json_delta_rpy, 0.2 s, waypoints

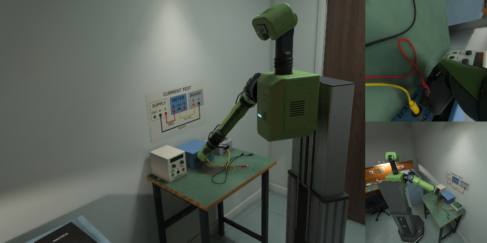R 258 -599 37, 16 -67 -73, 77 54 -33, 1, tips 20 36 106, 19 59 108, 7 45 63, -10 43 56. Base. Camera 573 958 801, -14 -95 -29, -98 17 -8

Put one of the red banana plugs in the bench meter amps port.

{"arm": {"position": {"x": 1.3, "y": -2.3, "z": 0.0}, "rotation": {"roll": 0.1, "pitch": -0.7, "yaw": -0.5}, "grip": 0.00, "thumb": {"thumb_x": 0.8, "thumb_y": 20.7, "thumb_z": -13.8}, "index": {"index_x": 3.7, "index_y": -21.0, "index_z": -14.0}, "middle": {"middle_x": 0.0, "middle_y": 0.0, "middle_z": 0.1}, "ring": {"ring_x": 0.0, "ring_y": 0.1, "ring_z": 0.0}}, "base": {"forward": -0.2, "left": 0.0, "turn_left": 0.0}}
